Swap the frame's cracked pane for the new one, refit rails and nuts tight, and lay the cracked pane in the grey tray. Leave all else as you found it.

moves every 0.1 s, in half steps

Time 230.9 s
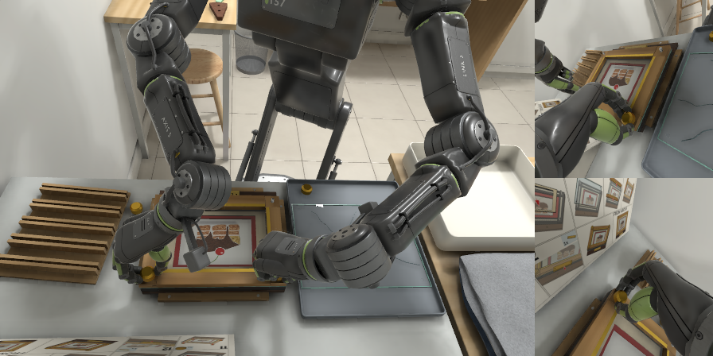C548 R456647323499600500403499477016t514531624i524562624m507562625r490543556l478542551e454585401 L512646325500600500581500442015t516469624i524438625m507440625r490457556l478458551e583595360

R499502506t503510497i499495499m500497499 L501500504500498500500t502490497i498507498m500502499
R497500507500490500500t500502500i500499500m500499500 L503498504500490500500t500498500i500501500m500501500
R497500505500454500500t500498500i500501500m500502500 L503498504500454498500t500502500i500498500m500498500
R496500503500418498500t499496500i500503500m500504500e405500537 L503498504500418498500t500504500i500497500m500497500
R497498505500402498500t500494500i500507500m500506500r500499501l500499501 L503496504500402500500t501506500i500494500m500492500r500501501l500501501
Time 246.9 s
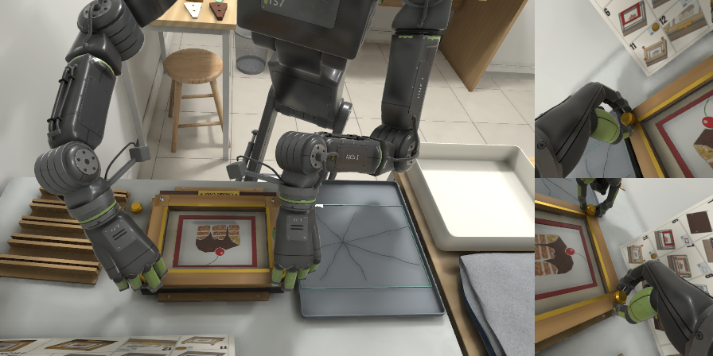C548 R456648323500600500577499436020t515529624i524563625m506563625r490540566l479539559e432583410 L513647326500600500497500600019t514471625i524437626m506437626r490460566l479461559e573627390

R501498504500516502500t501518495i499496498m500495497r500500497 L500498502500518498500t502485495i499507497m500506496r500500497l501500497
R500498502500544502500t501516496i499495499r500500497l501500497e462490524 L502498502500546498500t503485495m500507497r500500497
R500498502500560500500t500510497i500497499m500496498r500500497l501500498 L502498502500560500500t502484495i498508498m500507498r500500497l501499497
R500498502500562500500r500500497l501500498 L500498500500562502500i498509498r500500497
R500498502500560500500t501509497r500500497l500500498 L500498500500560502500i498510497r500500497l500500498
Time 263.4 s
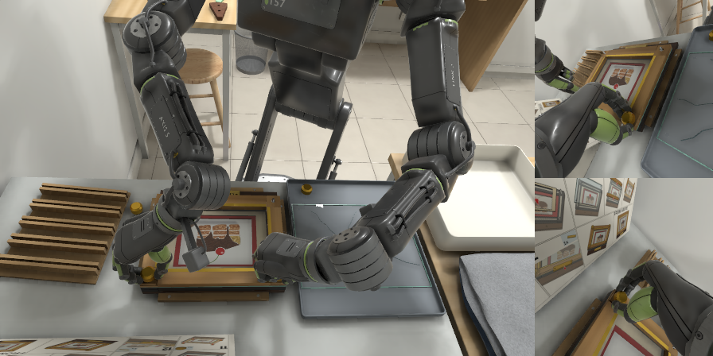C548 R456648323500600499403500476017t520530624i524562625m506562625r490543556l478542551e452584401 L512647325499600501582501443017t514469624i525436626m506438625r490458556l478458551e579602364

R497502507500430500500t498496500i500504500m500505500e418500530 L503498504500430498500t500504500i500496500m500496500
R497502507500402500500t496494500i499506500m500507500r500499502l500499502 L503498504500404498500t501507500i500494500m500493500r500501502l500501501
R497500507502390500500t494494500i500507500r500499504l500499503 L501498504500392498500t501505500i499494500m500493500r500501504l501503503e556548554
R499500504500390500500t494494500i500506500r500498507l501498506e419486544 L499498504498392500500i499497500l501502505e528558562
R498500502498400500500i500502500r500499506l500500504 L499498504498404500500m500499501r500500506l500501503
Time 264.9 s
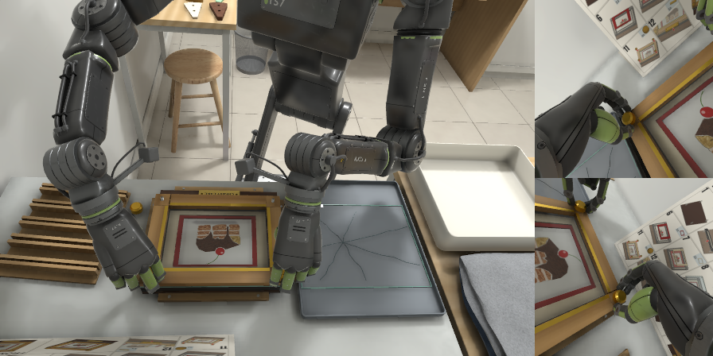C548 R456648324500600500567500426022t515528625i524565626m506565626r490540566l479539560e430583412 L513647326500600500511500599021t514471625i524435626m506435625r490460566l479461560e575627390

Rt500503499i500496499m500499499 L498500502t502488497i499504498m500503498r500500498l500500498
R501500504500510500500t500509497i499491498m500496497r500500498l500501498 L500500502500512498500t502482495i498507497m500505497r500500497
R501500504500538502500t500514495i499489498m500493496r500500497l501500497e465492521 L502500500500540498500t502485496l501500497
R498500502500556502500t501516495r500500497l501500497 L502500500500556500500t502484495i499509498m500505498r500500497
R498500502500562500500t503515495m499492497r500500497l501500497 L502500500500562500500r500500497l501500497
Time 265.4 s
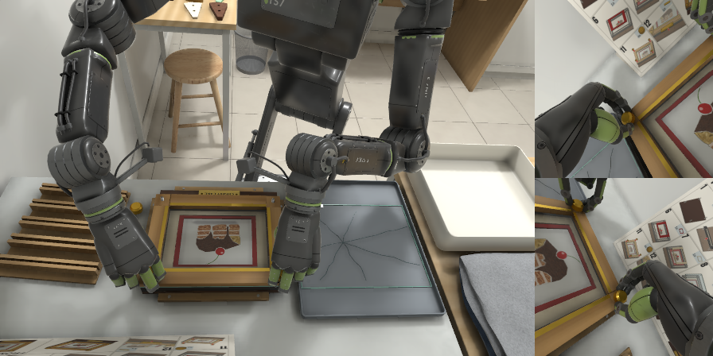C548 R456648324499600500560501420017t514531624i524562625m507564625r490540564l479539557e426582414 L513647326500600500521500598016t516468624i524435625m506438624r490460563l479461556e579626389

R498502502500564500500r500500497 L502500500498562500500t500485495r500500497
R498502502500562500500r500500497l500500498e487490507 L500500500500562500500i499508497r500500497l500500498
R498502502500558500500r500500497l500500498e496510509 L500500500500560500500t499485495i498509497r500500497l500500498
R498502502500560500500 L500500500500560500500
R499502504500568502500r500501497l500501498 L500498502500568500500
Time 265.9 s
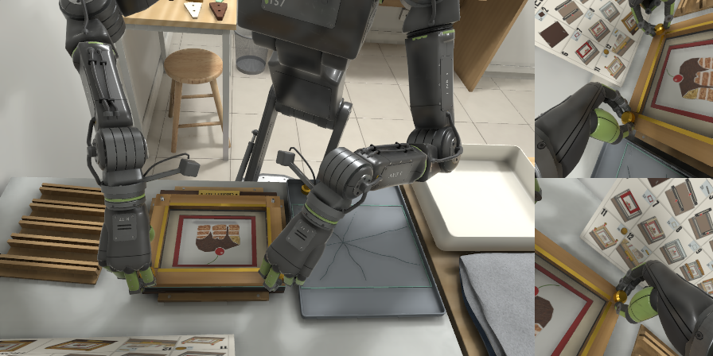C548 R456648324501600500508500400016t514531624i524562625m506563625r490540559l479539554e423580416 L513647326501600500571500571016t516467624i524435625m506438624r491460558l479461553e591620383

R499502504500580502500 L500500502500578500500t499486495r499499498l500499499
R498504502500588502500 L500500502500586500500
R498504502500596502500t504514496r500501499l500501499e560514462 L500500502502594500500i499508498l500499499
R499504504500604502500 L500500502502602500500
R499504504500604502500 L498500502500602500500i499509498m500506498r500498499l500499499
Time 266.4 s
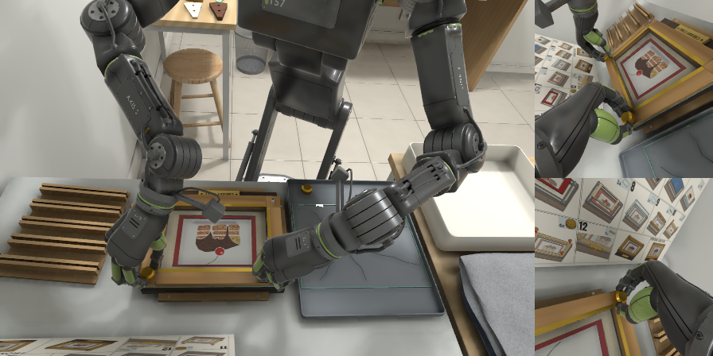C548 R456648324500600499431500428016t512531623i525562625m506562625r490541557l478541552e435583409 L513647325500600500600500495016t515467624i523435625m506437624r490459557l479460552e591609371

R499504504502600502500t506514496i498492497m500494498r499501499l500501499 L498498502500600500500
R497504507502582502500t506509498i498495498m500497499r500501499 L499498504500582498500t500492498i500506499m500504499r500499500
R498504511502544502500t505501500i499499500m500499500r500499500l500499500 L499498504500540498500t500499500i500501500m500501500r500501500l500501501
R496504513502498500500t503498500i499502500m500501500r500499501l500499501e496498501 L501498506500494498500t500502500i500498500m500498500
R494502511500446500500t503495500i499504500m500502500e433498523 L503498506498444498500t500503500i499496500m500496500r500501500
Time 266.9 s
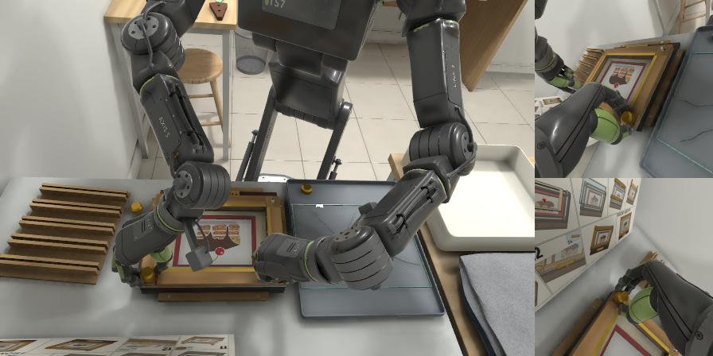C548 R457648323500600499404499473017t510531623i526562625m506564625r490541557l478541551e450584402 L512647325500600501583501444018t515468624i524434625m506437625r490458556l478459551e581603365

R494502509500412500500t502493501i499508500m500505500r500500502l501500501e406498539 L501498504498410498500t500504500i500495500m500496500e563540543
R495500507500396500500t502493501i499508500m501506501r500498503l501498503e405494545 L500498502500394500500i500496500
R498500502500390500500t501493502i498504500r500499506l501499505 L498498502500390502500i500497500e536556560
R500500500500398500500t501494501 L500498500498398502500
R498500502500410500500i499499500l500500503e454480527 L500498500498410500500e497542547
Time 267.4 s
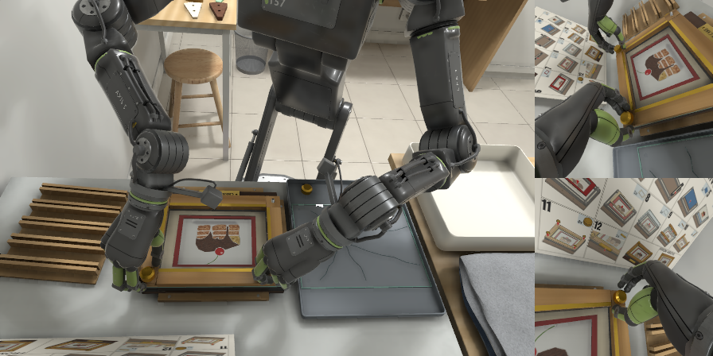C548 R456648324500600500457500410032t516524624i524571625m506570625r490540562l479539556e427582413 L513647326500600501596500527026t514472624i524430625m506432625r490459557l478460552e593615378

R498500502498416500500r500500502l500499502 L498498502498418500500
R496500501498426500500r500500502l500500502 L498498502498428500500i500499500
R498500502498436500500r500500502 L498498502498438500500t500502500i500500501r500500501
R496500503498440500500t498498501l501500501 L498498502500442500500i500501500
R496498501498440500500t498504500i500495500m500495500 L498498502500442498500t501496500i500505500m500504500r500501509l501501508
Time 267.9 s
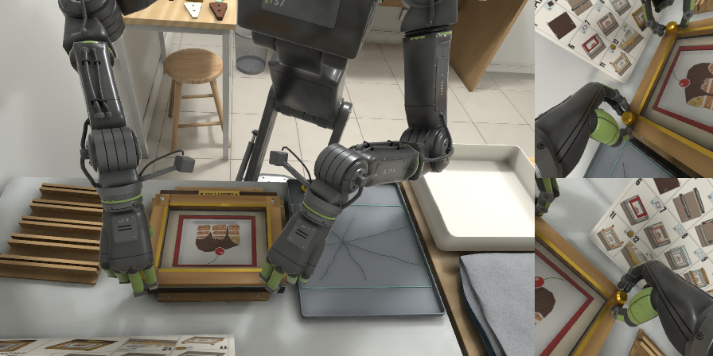C548 R456648324500600501524501403033t517522624i523570625m506570625r490540565l478539559e423579416 L513647326499600500557500582028t514473624i524429626m506432625r490459557l478460552e587623387

R498498500498438500500t498511500 L498500502500440498500t501496501i500506500
R500500500498436500500t498506500i500495500m500495500 L498500502500438500500t501496500i500505500m500504500
R503500504500436498500t500505500i500499500m500495500 L501500504500438500500t500496500i500505500m500504501
R503500504498446498500t500502499i500499499m500499499 L501500504500448498500t501497499i500502499m500501500e457502498
R504500501498470498500t500507498i500496499m500497498r500500499l500500499 L498500502500472498500t502491497i499506498m500503498r500499498l500500498
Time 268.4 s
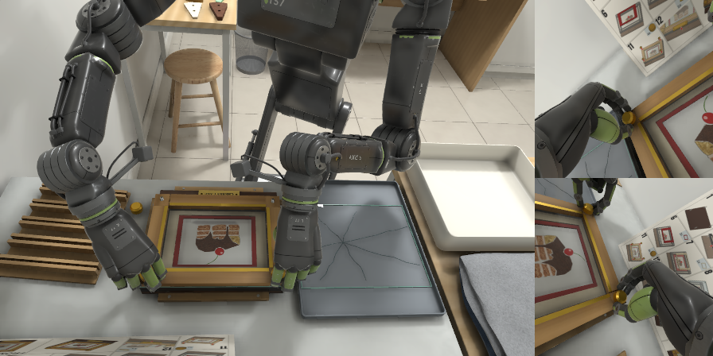C548 R456648324500600500576500434021t516529625i523566625m506564626r490540566l479539559e431584411 L513647326500600500499500600018t513469624i524435626m506437626r490460566l479461560e573627390

R502500502500500500500t500513496i499492498m500494497r500500497l500500498 L500502502500502500500t503485495i498509497m500505497r500500497
R500500502500532502500t500517495i499492498m500492497l500500497e471492518 L500500502500532500500t504484495m500505497r500500497l501500497
R500500502500554502500r500500497 L500500500500554500500i499509497m500505498r500500497
R498500502498562500500r500500497l501501497 L498500500500562500500t502487496r500500497l501499497
R498502502498562500500r500500497 L498500502500562500500t500491498i499508498m500502500r500500497
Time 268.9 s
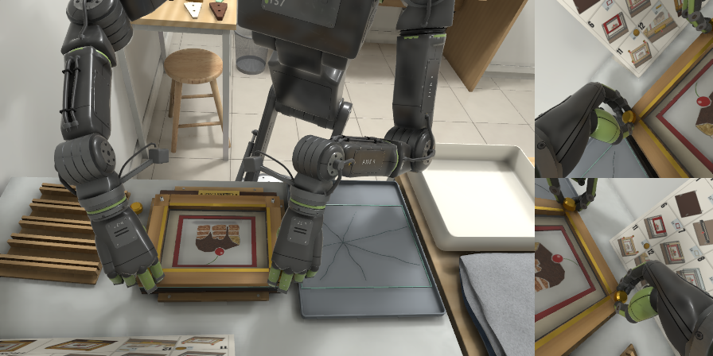C548 R456648324499600500553501415017t515531624i524562625m507564625r490540562l479539556e425581415 L513647326500600500529500596016t517467623i524434625m506440623r490460561l479461556e582625388

R500502502500562498500r500500497l501501498e483486509 L496500503500562500500t499489497i499511497r500500497l500500498
R498502502500560498500t503515495r500501497l500500498e495508505 L494500503500562502500t500487496i499511497m500503499r500499497l500500498
R498502502500560500500 L495500505500560502500t500486495i500512497l500500498
R498502502500566500500t505516495r500501498l500501498 L492500510502566502500r500499498l500499498
R496502503498578500500 L490498510502578500500
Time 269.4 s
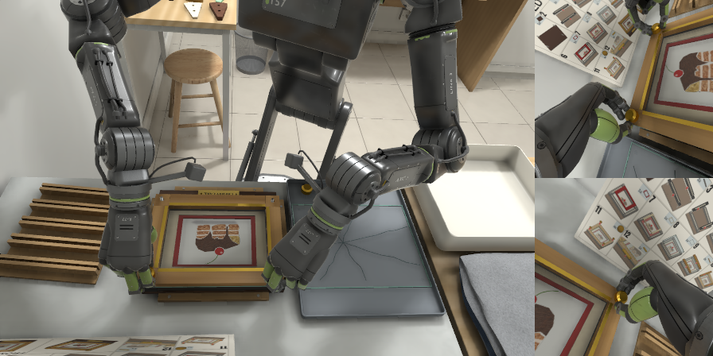C548 R456648324500600501499501400016t514531624i523562624m507563625r490541558l479540552e423580416 L514647324501600499576500565011t515463622i522432626m506443623r490459557l479460552e593618382

R497504505498586500500 L489500514502588500500r499499499l500499499
R497504505498594500500m499493498r499501499l500501499 L487500519504598501500l500499499
R497504505498602502500 L487500525506606501500i502513497m500501500r500499499
R497504507498604502500e592512449 L488500531506608499500t501497500r500498499
R498504509498602502500t507517495r500502499 L489500537508608498500
